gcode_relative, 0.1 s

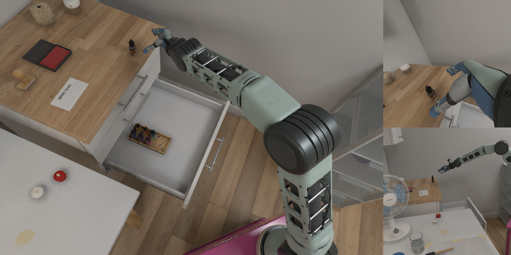R 1085 156 978, 50 67 -55, 79 -61 -2, 81, tips 13 -11 103, 20 89 104, 5 90 105, -9 33 56, -18 32 50. Camera 428 324 1631, 39 -24 -89, -37 -92 9

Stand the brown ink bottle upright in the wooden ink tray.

G91 G1 X3.0 Y-1.0 Z-3.1 A-0.2 B-0.1 C0.0 S80.6
